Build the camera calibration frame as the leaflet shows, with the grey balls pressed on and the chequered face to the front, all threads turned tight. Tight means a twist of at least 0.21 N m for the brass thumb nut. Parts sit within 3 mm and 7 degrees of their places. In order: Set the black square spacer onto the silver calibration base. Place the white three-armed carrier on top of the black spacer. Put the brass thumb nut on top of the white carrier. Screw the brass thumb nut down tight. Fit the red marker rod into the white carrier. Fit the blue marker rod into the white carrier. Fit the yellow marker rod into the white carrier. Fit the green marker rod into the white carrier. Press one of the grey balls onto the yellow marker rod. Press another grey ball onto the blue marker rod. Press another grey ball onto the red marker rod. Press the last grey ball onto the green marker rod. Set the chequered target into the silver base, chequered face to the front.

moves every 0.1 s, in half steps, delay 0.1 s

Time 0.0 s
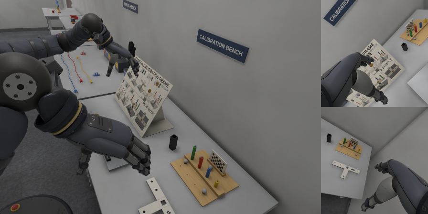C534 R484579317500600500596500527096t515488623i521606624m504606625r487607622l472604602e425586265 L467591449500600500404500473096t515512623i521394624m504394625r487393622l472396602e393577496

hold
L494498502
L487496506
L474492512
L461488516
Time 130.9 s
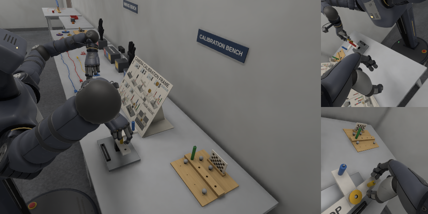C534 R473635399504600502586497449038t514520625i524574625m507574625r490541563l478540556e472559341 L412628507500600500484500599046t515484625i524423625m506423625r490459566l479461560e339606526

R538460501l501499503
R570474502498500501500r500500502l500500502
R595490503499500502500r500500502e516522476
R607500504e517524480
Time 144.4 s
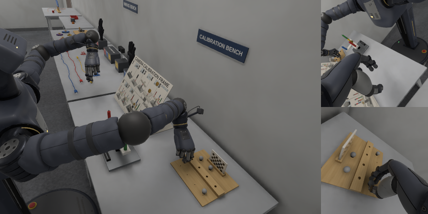C534 R538657398500600500537500407008t515534624i524559626m506556625r490541557l478541551e490587355 L412628507500600500484500599046t515484625i524423625m506423625r490459566l479461560e339606526

R433454499500470500500r500502499e481448456
R421452501500466500500t503515495m500495498e479450452
R415452502500464500500t503517494i497489496m500494497e478456452
R413454501501464502500e477460457
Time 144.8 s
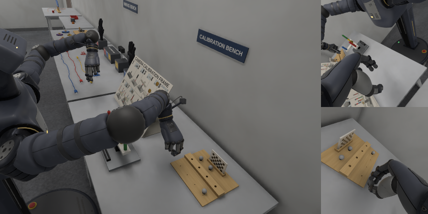C534 R522647399501600500558500419008t515534624i524559626m506556625r490543556l478542551e485576345 L412628507500600500484500599046t515484625i524423625m506423625r490459566l479461560e339606526

R412456499499466502500
R413456501498466501500
R413458501500464500500
R411458501501464502500
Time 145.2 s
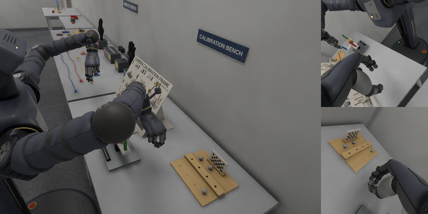C534 R503638399501600500577499437008t515534624i524559626m506556625r490543556l478542551e480569337 L412628507500600500484500599046t515484625i524423625m506423625r490459566l479461560e339606526

R410462500499464502500e474470474
R410464500499464502500e473470479
R417470502501468502500e476476482
R429476500501474502500
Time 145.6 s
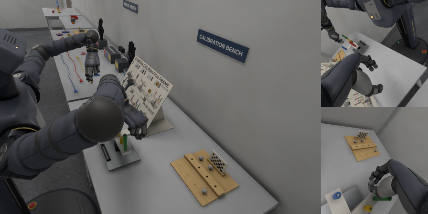C534 R484630399500600500591500459008t515534624i524559626m506556625r490543556l478542551e474563333 L412628507500600500484500599046t515484625i524423625m506423625r490459566l479461560e339606526

R444486500501478502500
R454492501500482500500
R469500501500488500500
R484506501499492502500
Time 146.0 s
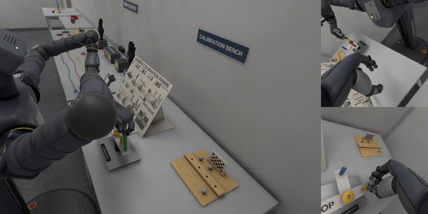C534 R474628399501600500596499471008t515534624i524559626m506556625r490543556l478542551e472561332 L412628507500600500484500599046t515484625i524423625m506423625r490459566l479461560e339606526

R494506500
Rm500495498
hold
R500500500
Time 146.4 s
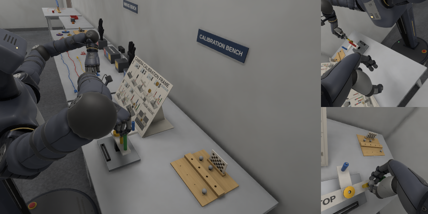C534 R473629399500600500596500473008t515534624i524559626m506556625r490543556l478542551e472561332 L412628507500600500484500599046t515484625i524423625m506423625r490459566l479461560e339606526

hold
R499502498
R499506498
R499508498
R499510498
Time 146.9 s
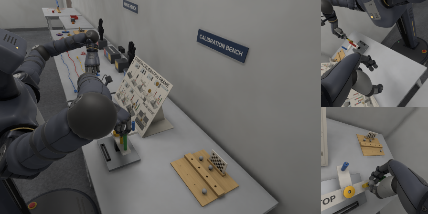C534 R473630399500600500596500473008t515534624i524559626m506556625r490543556l478542551e473561332 L412628507500600500484500599046t515484625i524423625m506423625r490459566l479461560e339606526

R500512500
R500510500
R500506500
hold
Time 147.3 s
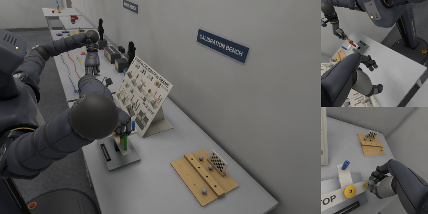C534 R473632399500600500596500473008t515534624i524559626m506556625r490543556l478542551e473562333 L412628507500600500484500599046t515484625i524423625m506423625r490459566l479461560e339606526

hold
Rt501508498i499494498m500498499
Rt500499500i500499500m500499500
Rt500499500i500502500m500502500
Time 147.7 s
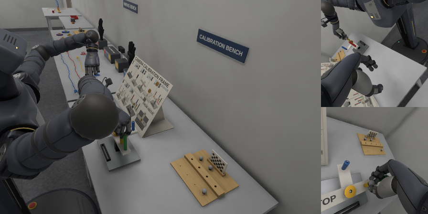C534 R473632399500600500596500473009t515534625i524559626m506556625r490543556l478542551e473562333 L412628507500600500484500599046t515484625i524423625m506423625r490459566l479461560e339606526

Rt500498500i500503500m500503500
Rt500497500i500504500m500505500
Rt500494500i499506500m500509501r500499502l500499501
Rr500500504l501497503
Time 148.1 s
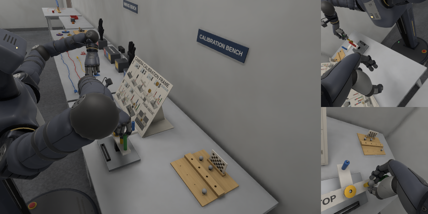C534 R473632399500600500596500473017t514530625i524563626m506560625r490543556l478542551e473562333 L412628507500600500484500599046t515484625i524423625m506423625r490459566l479461560e339606526

Rt501498499i500502499r500499503l501498505
Rt501500500r500498506l500499503
Rr500498505l500500502
R499498498r500499505l500500502
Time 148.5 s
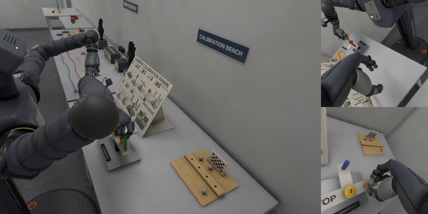C534 R473632399500600500596500473024t515527624i524566625m506566626r490541562l478539555e473562333 L412628507500600500484500599046t515484625i524423625m506423625r490459566l479461560e339606526

R499492498r500500502
R500488500r500500502l500500502
R501484502
R498488501l501500502
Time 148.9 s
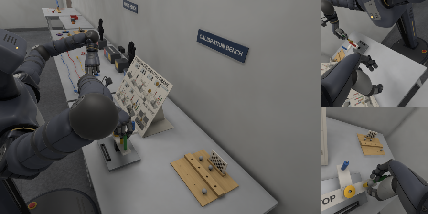C534 R473631399500600500596500473024t515527625i524566625m506566626r490540566l478539558e473561332 L412628507500600500484500599046t515484625i524423625m506423625r490459566l479461560e339606526

R498494501
R500498500
hold
hold
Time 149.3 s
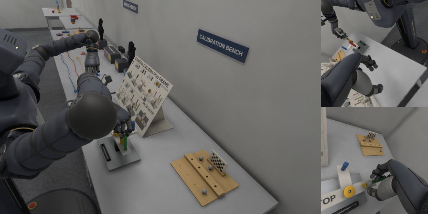C534 R473629399500600500596500473024t515527625i524566625m506566626r490540566l479539559e473561332 L412628507500600500484500599046t515484625i524423625m506423625r490459566l479461560e339606526

hold
hold
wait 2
Rt500503500m500498500
R500498500t500506500i500497501m500494500
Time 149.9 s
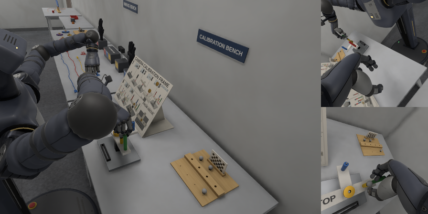C534 R473629399500600500596500473023t515528625i524566625m506566626r490540566l479539559e473561332 L412628507500600500484500599046t515484625i524423625m506423625r490459566l479461560e339606526

Rt500506500
Rt500506500i500495500m500494500
Rt500505500i500493500m500494500
R500502500t500505500i500494500m500494500
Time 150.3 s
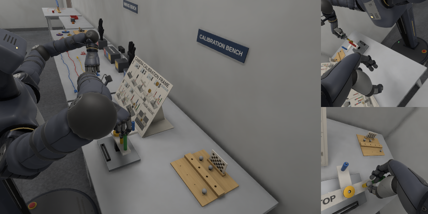C534 R473629399500600500596500473009t515535625i524561626m506558626r490540566l479539559e472561332 L412628507500600500484500599046t515484625i524423625m506423625r490459566l479461560e339606526

R500504500t500505500i500494500m500494500
R500508500t500505499i500493499m500495499
R500510500t500505499i500494499
R499512498t500507498i499497499m500497498r500500499
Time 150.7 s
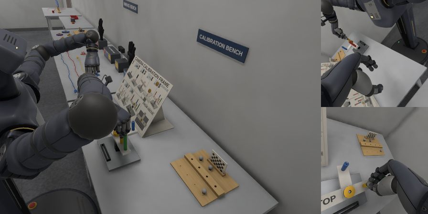C534 R473630399500600500596500473000t516539625i524554626m506553626r490540566l479539559e473561332 L412628507500600500484500599046t515484625i524423625m506423625r490459566l479461560e339606526

R499516498t500508497m500496498r500500497l500500498
R500520500
R500522500t500506498r500500497
Rt500507498m500496498r500501498l500501499
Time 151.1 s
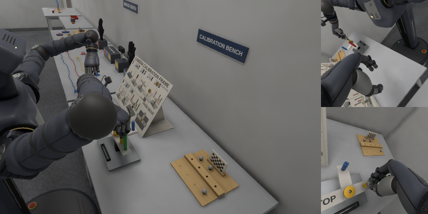C534 R473631399501600500596499473000t516540624i524554626m506553625r490540563l479539557e473562333 L412628507501600500484500599046t515484625i524423625m506423625r490459566l479461560e339606526

R500520500
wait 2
R500510500t500503499i500498499m500498499
R500500500t500499500i500499500m500499500
R502488499t500498500i500501500m500501500e492492494
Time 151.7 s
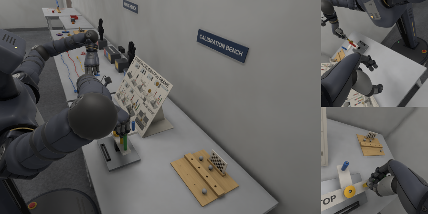C534 R472630399500600500596500473000t516540624i524555625m506554626r490541562l479540557e473562332 L412628507500600500484500599046t515484625i524423625m506423625r490459566l479461560e339606526

R504478499t500497500i500503500m500503500e489488491
R516476499500506500500t500495500i500506500m500507500r500500501
R536484502500514500500t500487500i500514500m500514500r500500502l500500501
R557498504500520500500t500481500i500519500m500519500l500500502
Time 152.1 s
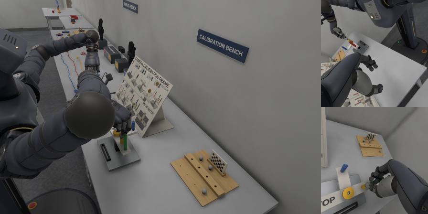C534 R475626399500600500595500470009t515535624i524559626m506559625r490541563l479540557e472561331 L412628507500600500484500599046t515484625i524423625m506423625r490459566l479461560e339606526

R575508505500524500500m500515500r500500502l500499502
R587514505500528500500l500500501
R596516507499530498500r500499501l500500501
R600520506499532498500r500499501e519518528
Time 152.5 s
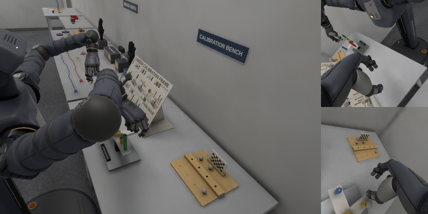C534 R492628400499600500588501453043t515518624i524576626m506576625r490541565l478540559e476565334 L412628507500600500484500599046t515484625i524423625m506423625r490459566l479461560e339606526

R602524505499534498500e520518534
R600526508501534498500e522522539
R598528508501532498500l501499500e523526543
R600530506499532498500e522532548
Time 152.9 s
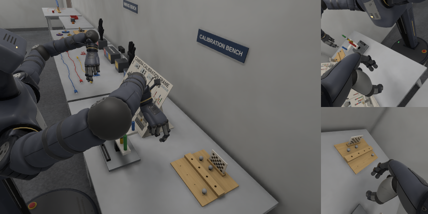C534 R513633401499600500574500432044t515517624i524577626m506576625r490540566l478540559e481570342 L412628507500600500484500599046t515484625i524423625m506423625r490459566l479461560e339606526

R600530506499528498500e523534549
R597534509501518498500e522538546
R597536509e519538542
R595540505
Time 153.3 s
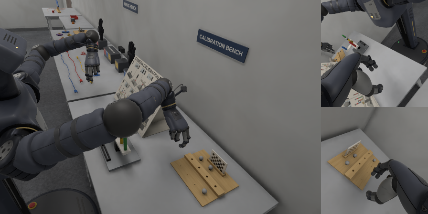C534 R534640403500600500561500421044t515517624i524577626m506576625r490540566l479539559e486578352 L412628507500600500484500599046t515484625i524423625m506423625r490459566l479461560e339606526

R592540508
R581544507e522562537
R567542507
R549540504
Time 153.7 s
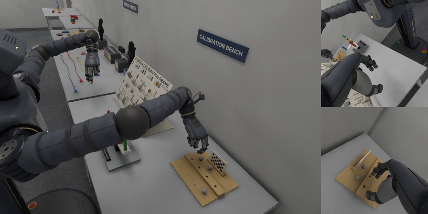C534 R553649403500600500561500421044t515517624i524577626m506576625r490540566l479539559e490590360 L412628507500600500484500599046t515484625i524423625m506423625r490459566l479461560e339606526

R533534505
R518528503
R509520502500500500500
hold
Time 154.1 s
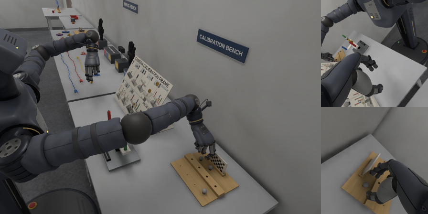C534 R559656404500600500561500421044t515517624i524577626m506576625r490540566l479539559e491595364 L412628507500600500484500599046t515484625i524423625m506423625r490459566l479461560e339606526

hold
hold
hold
R500510500t500505500i499494500m500495500
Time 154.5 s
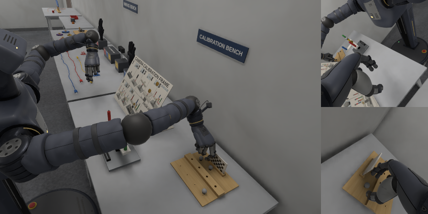C534 R559657404500600500561500421044t515517624i524577626m506576625r490540566l479539559e491595364 L412628507500600500484500599046t515484625i524423625m506423625r490459566l479461560e339606526

R500522500
R500528500i500494500m500495500e504522493
R499528498t500504500i500494500m500495500e507522496
R499522498i500495500m500495500e503514497
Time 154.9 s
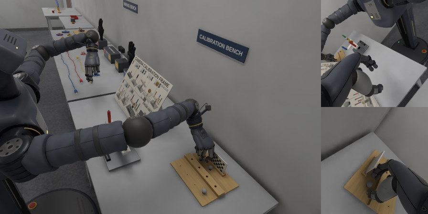C534 R560662404500600500561500421032t515522624i524569626m506570625r490540566l479539559e492599364 L412628507500600500484500599046t515484625i524423625m506423625r490459566l479461560e339606526

R500514500t500503500i500494500m500495500e502510499
Rt500504500i500494500m500495500
R500502500i500494500m500495500
Rt499504500i500494500m500495500
